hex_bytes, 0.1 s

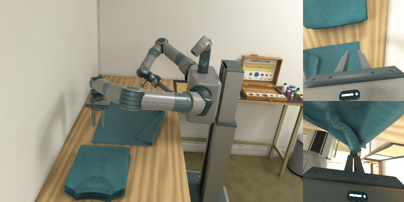R 193 853 1928, 82 57 0, 0 0 100, 5. L -254 865 1435, 0 100 0, -100 0 0, 36. Base. Camera 977, 3 44 90, 100 -6 0

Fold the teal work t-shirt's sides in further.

7FE7FB804800800800FFF800800800800800800B7F800800800
